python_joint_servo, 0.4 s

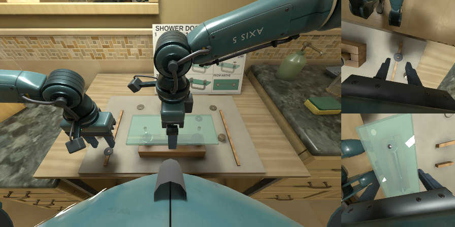R joints 119 14 -110 113 -67 69 -1, 341 -5 133, -1 0 -100, 100 0 -1, 100. L joints 112 56 -120 133 -88 74 -106, 327 206 71, 0 0 -100, 0 100 0, 41. Torso joints 325. Base. Head 0 48. Camera 108 0 451, 67 0 -74, 0 -100 0
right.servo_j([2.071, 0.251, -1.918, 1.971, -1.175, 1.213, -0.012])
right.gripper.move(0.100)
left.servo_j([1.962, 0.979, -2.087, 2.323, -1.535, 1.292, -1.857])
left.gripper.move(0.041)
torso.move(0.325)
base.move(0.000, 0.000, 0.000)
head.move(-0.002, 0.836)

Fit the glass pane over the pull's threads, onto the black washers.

right.servo_j([2.043, 0.241, -1.944, 1.980, -1.217, 1.182, 0.008])
right.gripper.move(0.091)
left.servo_j([1.869, 0.960, -2.128, 2.305, -1.649, 1.230, -1.829])
